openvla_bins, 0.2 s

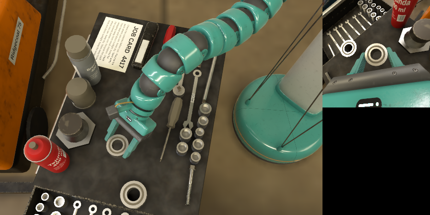R -116 101 787, -46 74 49, -73 -63 26, 59. Camera 846, 0 -38 -92

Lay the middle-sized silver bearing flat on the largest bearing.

140 162 116 129 129 131 109
